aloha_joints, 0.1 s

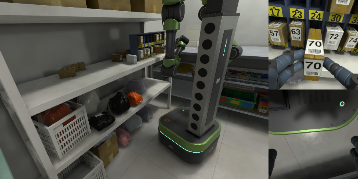R joints -5 -45 100 3 -95 4, 32 -219 445, 0 0 -100, 100 0 0, 126, tips 0 -75 146, 12 74 147, -12 74 147. L joints -72 -9 136 -48 -67 141, 386 -53 913, 91 24 -34, 26 -97 0, 28, tips 0 23 145, 12 -22 146, -12 -22 146. Torso joints 448. Base. Camera -560 1020 1114, 74 -53 -41, -60 -80 -6
[-1.252, -0.160, 2.378, -0.830, -1.177, 2.457, 0.22, 0.000, 0.023, 0.145, 0.012, -0.022, 0.146, -0.012, -0.022, 0.146, -0.088, -0.777, 1.737, 0.058, -1.656, 0.074, 1.00, 0.000, -0.075, 0.146, 0.012, 0.074, 0.147, -0.012, 0.074, 0.147, 0.448, 0.000, 0.000, 0.000]

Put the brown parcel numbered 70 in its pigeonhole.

[-1.242, -0.160, 2.377, -0.822, -1.170, 2.452, 0.10, 0.000, 0.014, 0.142, 0.012, -0.015, 0.144, -0.012, -0.015, 0.144, -0.089, -0.777, 1.737, 0.058, -1.655, 0.074, 1.00, 0.000, -0.075, 0.146, 0.012, 0.074, 0.147, -0.012, 0.074, 0.147, 0.448, 0.000, 0.000, 0.000]
